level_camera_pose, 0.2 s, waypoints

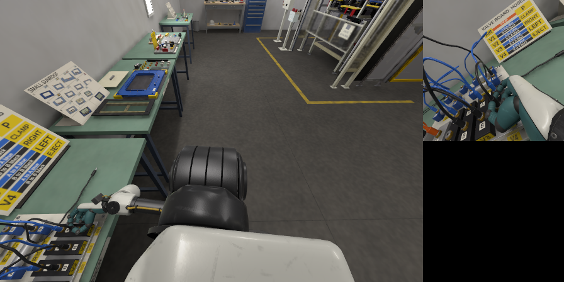R -511 615 96, -46 33 -82, -87 -2 49, 0, tips 21 36 105, 19 58 108, 7 45 63, -10 43 55, -22 42 50. Base. Head -85 49. Camera 680, 0 75 66, 100 0 0
R372654274454533418413498549000t500500500i500500500m500500500r500500500l500500500 B500500500 E500500

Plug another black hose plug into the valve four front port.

R373657274454534418413500549000t499519489i504480487m500499500
